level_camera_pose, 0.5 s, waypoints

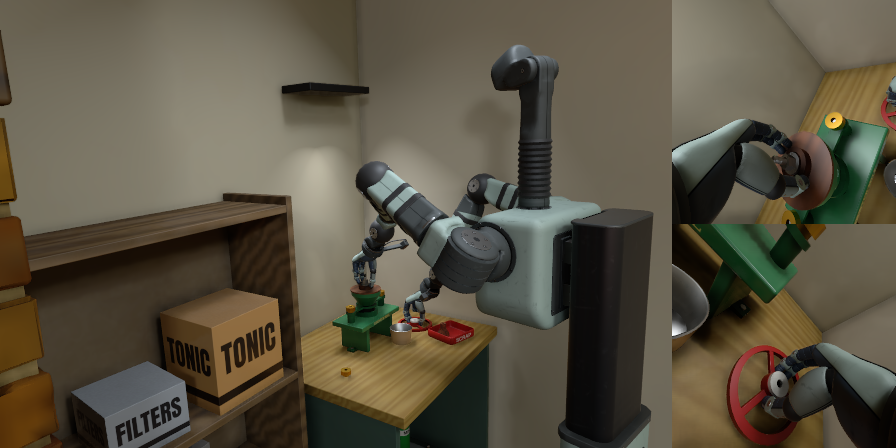R 231 625 1522, 0 100 -1, -67 1 75, 30, tips 12 17 104, 20 61 106, 5 59 105, -8 34 55. L 69 450 1421, -2 100 -1, 54 1 -84, 40, tips 13 -12 105, 20 -65 106, 5 -66 105, -9 -36 47. Base. Camera 639, -1 18 98, 100 5 0
R558656631500600499433501575030t500500500i500500500m500500500r500500500 L517612605498600499554501416040t500500500i500500500m500500500r500500500 B500500500

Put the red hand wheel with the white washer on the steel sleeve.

R558656630500600499433501575011t502520495i499490497m500489496r500500498 L513603591498600499554501416053t500506500i500494500m500495500r500502508
